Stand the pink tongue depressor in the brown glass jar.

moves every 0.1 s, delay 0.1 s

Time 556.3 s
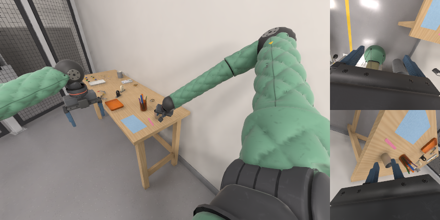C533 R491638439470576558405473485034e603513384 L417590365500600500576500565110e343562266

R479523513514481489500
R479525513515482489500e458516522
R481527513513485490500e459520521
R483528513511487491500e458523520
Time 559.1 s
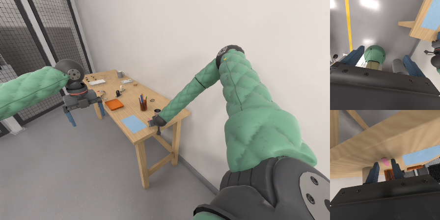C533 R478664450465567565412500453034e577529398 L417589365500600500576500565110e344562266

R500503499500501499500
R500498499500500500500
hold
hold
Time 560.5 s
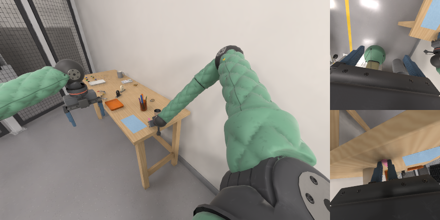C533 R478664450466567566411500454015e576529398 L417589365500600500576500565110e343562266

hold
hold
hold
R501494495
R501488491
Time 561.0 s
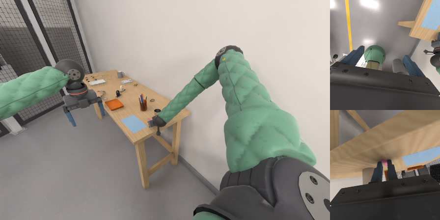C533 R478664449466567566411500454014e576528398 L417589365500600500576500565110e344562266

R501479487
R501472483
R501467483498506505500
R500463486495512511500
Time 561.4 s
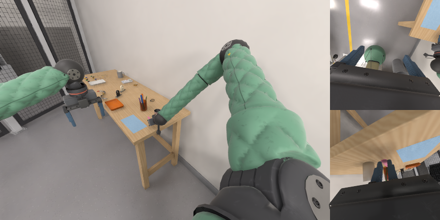C533 R478651443466567566409494459014e582521395 L417589365500600500576500565110e344562266

R500466492494515515500
R499469497493517517500e520510496
R499474501492518517500e518512497
R498476503492518517500e506505499
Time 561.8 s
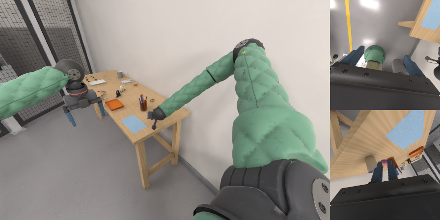C533 R478639442467566567407467487014e594523391 L417589365500600500576500565110e343562266

R497478505493518518500e499498500
R497479506494518518500e498500501
R498481506493518518500e496499501
R497483507493517518500e494501502
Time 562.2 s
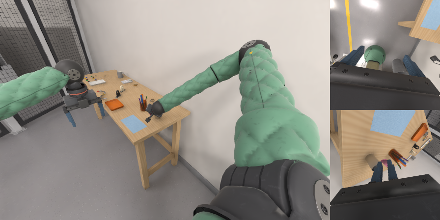C533 R476631445467565569419443515014e597522390 L417590365500600500576500565110e343562266

R497484509493517518500e495502502
R497485509493518518500e491498503
R496485510493518518500e491501504
R495486510493517518500e490500504
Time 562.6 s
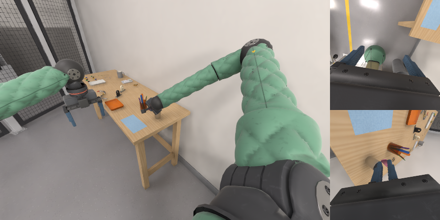C533 R475626450469564570442429539014e597522390 L417589365500600500576500565110e343562266

R496488511494517518500e489498504
R495487511494517518500e485497505
R495488511493517519500e485496505
R495488512493517519500e484495505
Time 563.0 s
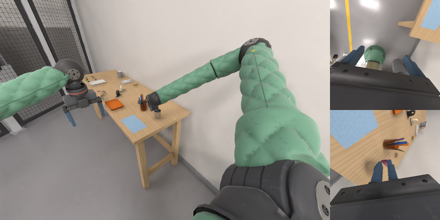C533 R473621456470562572481422560014e596521390 L417589365500600500576500565110e343562266

R494489513494517519500e483495505
R494490513494517519500e480497506
R494491514494516519500e482498506
R493491515494516519500e480497506
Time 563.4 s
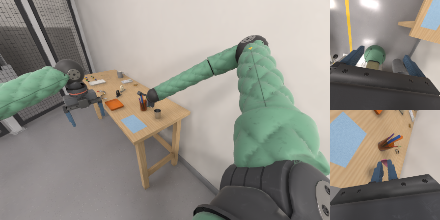C533 R470618463470561574520428567014e592519391 L417589365500600500576500565110e344562266

R493491515494517519500e481498506
R493492515494517519500e480498506
R492493516494516519500e478499507
R491493516494516519500e477500507
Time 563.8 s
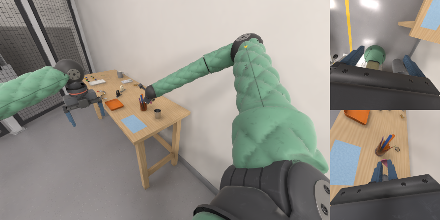C533 R467615469471560575551443565014e587517392 L417589365500600500576500565110e344562266

R491493518494516520500e473498507
R491494519494516520500e472495506
R490494520494516520500e472499507
R490496521494516520500e471503508
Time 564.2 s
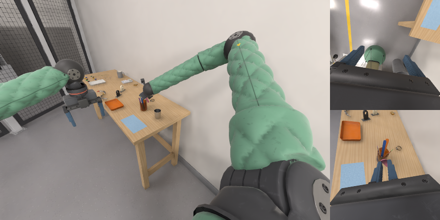C533 R463614478472559576579469553014e579515393 L417589365500600500576500565110e344562266

R490498523494515519500e474510509
R490499524495514518500e473511509
R491501521496511514500e469507508
R491500517498507509500e471506507
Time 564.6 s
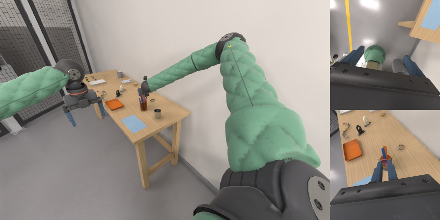C533 R458614489473558577593496536014e571517395 L417589365500600500576500565110e344562266

R494501513
R497501509500501501500
R499499504
hold
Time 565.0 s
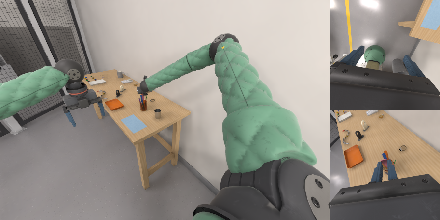C533 R456615494473557577594499533014e567518396 L417589365500600500576500565110e344562266

hold
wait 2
R499504498
R498511498499500500500
R498519500497500500500
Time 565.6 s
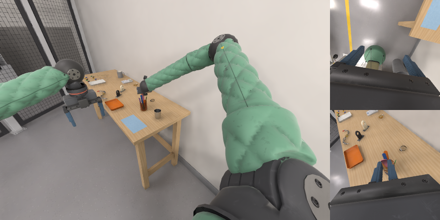C533 R456618494473558577594499533014e566519397 L417589365500600500576500565110e344562266

R499523501496500499500
R499526501496500499500
R499526501496500498500e469511506
R499525501496500498500e461503504
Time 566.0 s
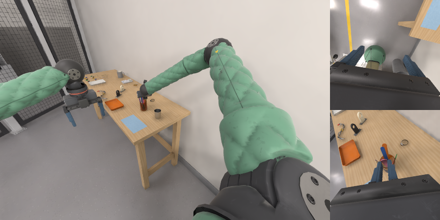C533 R455629495474563574594500533014e560523399 L417589365500600500576500565110e344562266

R498522501497500499500e457499502
R500518500497501499500e460500501
R501513500e466503501
R501508500498500499500e468503501
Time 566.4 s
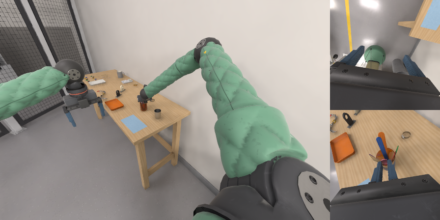C533 R455639496475567570594500533014e549520399 L417589365500600500576500565110e344562266

R501504499e474504501
R500501498e480506501
hold
hold
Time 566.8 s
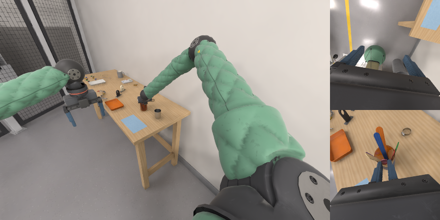C533 R455641496476568569594500533014e545519398 L418589365500600500576500565110e344561266

hold
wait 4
R501498498500500500510
R501498498500500500508
hold
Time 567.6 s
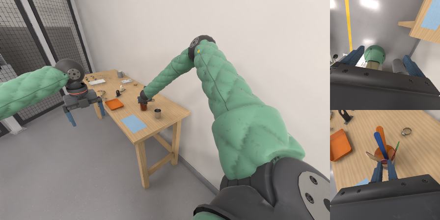C533 R455641496476568569594500533022e546519398 L418589365500600500576500565110e344561266

hold
R501497495
R502495491
R505491485
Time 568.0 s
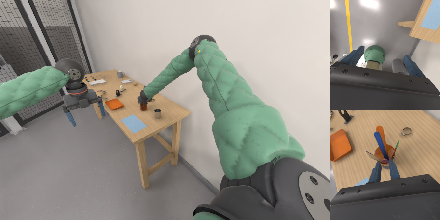C533 R455640495476568569594500533022e547518398 L418589365500600500576500565110e344561266

R508486479
R509480475500500500537
R510474471
R510471471e508481493
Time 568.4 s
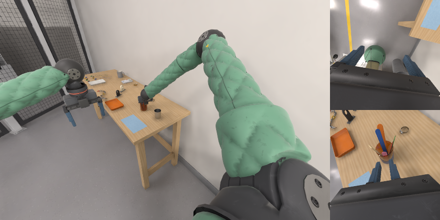C533 R459633485475568570594500533024e556512395 L417589365500600500576500565110e344561266

R508473475
R506475479
R505480484
R504485489
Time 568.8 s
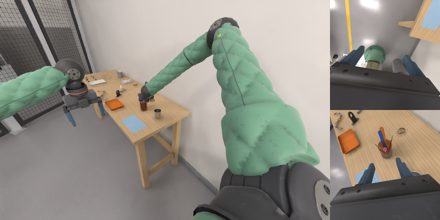C533 R462622476475568570594500533059e563503392 L417589365500600500576500565110e344562266

R502492495
hold
hold
hold
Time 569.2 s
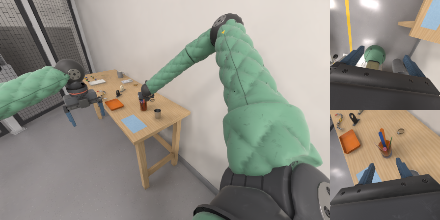C533 R462621475476568569594500533059e564502391 L417589365500600500576500565110e344562266

hold
hold
hold
hold
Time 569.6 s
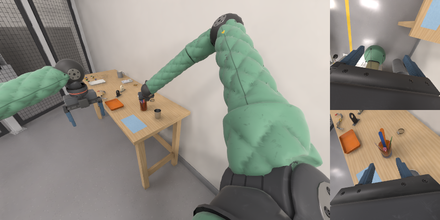C533 R462621475476568569594500533059e564502391 L417589365500600500576500565110e344562266

hold
R500498498
hold
hold
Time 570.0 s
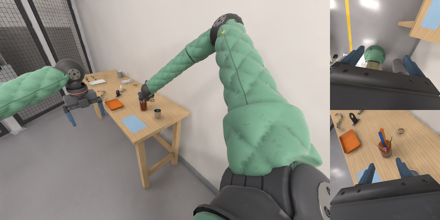C533 R462621475476568569594500533059e564502391 L417589365500600500576500565110e344562266

done
